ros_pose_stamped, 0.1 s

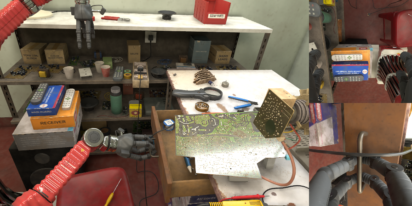R 745 32 27, 93 10 -34, 34 4 94, 0, tips 18 -6 146, 18 4 145, -18 5 145, -18 -5 145. L 484 389 351, 0 0 -100, 0 -100 0, 126, tips 18 74 147, 18 -74 147, -18 -74 147, -18 74 147. Camera 649 -573 629, 13 84 -53, 99 -12 5
right_pose: {position: {x: 0.7449, y: 0.0319, z: 0.0267}, orientation: {x: 0.548, y: 0.610, z: 0.425, w: 0.383}}
right_gripper: {position: 0.0000}
right_thumb: {thumb_x: 0.0184, thumb_y: -0.0055, thumb_z: 0.1465}
right_index: {index_x: 0.0184, index_y: 0.0036, index_z: 0.1448}
right_middle: {middle_x: -0.0184, middle_y: 0.0045, middle_z: 0.1452}
right_ring: {ring_x: -0.0184, ring_y: -0.0048, ring_z: 0.1450}
left_pose: {position: {x: 0.4838, y: 0.3893, z: 0.3514}, orientation: {x: 1.000, y: 0.000, z: -0.002, w: 0.000}}
left_gripper: {position: 0.1261}
left_thumb: {thumb_x: 0.0184, thumb_y: 0.0740, thumb_z: 0.1466}
left_index: {index_x: 0.0184, index_y: -0.0741, index_z: 0.1465}
left_middle: {middle_x: -0.0184, middle_y: -0.0741, middle_z: 0.1465}
left_ring: {ring_x: -0.0184, ring_y: 0.0741, ring_z: 0.1465}

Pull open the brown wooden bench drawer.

right_pose: {position: {x: 0.7234, y: 0.0326, z: 0.0278}, orientation: {x: 0.548, y: 0.609, z: 0.426, w: 0.383}}
right_thumb: {thumb_x: 0.0184, thumb_y: 0.0209, thumb_z: 0.1293}
right_index: {index_x: 0.0184, index_y: -0.0294, index_z: 0.1208}
right_middle: {middle_x: -0.0184, middle_y: -0.0287, middle_z: 0.1210}
right_ring: {ring_x: -0.0184, ring_y: 0.0281, ring_z: 0.1210}
left_pose: {position: {x: 0.4837, y: 0.3891, z: 0.3518}, orientation: {x: 1.000, y: 0.000, z: -0.001, w: 0.000}}
